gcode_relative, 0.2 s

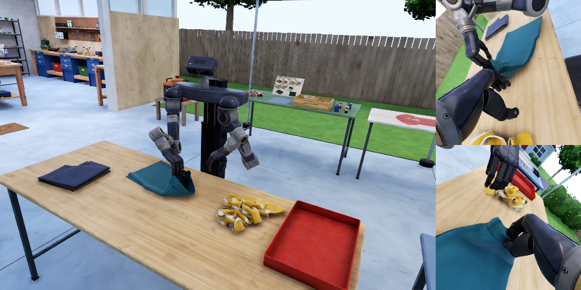R 467 123 919, 0 8 -100, 5 99 8, 0, tips 16 43 122, 21 59 126, 3 56 125, -12 52 121, -28 53 109. L 330 290 936, 0 0 -100, -46 89 0, 57, tips 15 -11 124, 21 -83 126, 4 -83 125, -12 -84 122, -28 -85 109. Base. Camera 1528 967 1627, -81 -46 -37, -51 86 4

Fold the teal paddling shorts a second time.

T1 G91 G1 X-0.9 Y-17.5 Z17.0 A0.5 B-0.1 C-0.1 S0.0
